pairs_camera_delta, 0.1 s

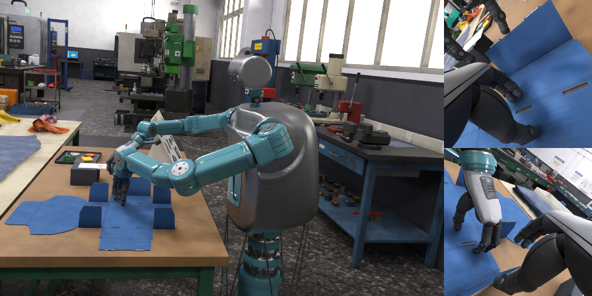R -407 99 1727, -14 99 -5, -69 -14 -71, 64, tips 18 9 125, 21 87 126, 4 88 125. L -391 199 1643, -10 97 21, 47 23 -85, 54, tips 15 -13 125, 21 -81 125, 4 -82 125. Base. Camera 577, 9 -98 -20

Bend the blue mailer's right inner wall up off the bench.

R: position x=-1 y=+7 z=+0 rotation rx=-0.3 ry=+0.1 rz=+0.3 grip=+1 thumb thumb_x=-2 thumb_y=+0 thumb_z=+0 middle middle_x=+0 middle_y=+0 middle_z=+0 | L: position x=-1 y=+10 z=+2 rotation rx=+0.8 ry=+0.0 rz=+0.2 grip=-15 thumb thumb_x=+1 thumb_y=-5 thumb_z=+0 index index_x=+0 index_y=+0 index_z=+0 middle middle_x=+0 middle_y=+0 middle_z=+0 | base forward=+0 left=+0 turn_left=+0.0
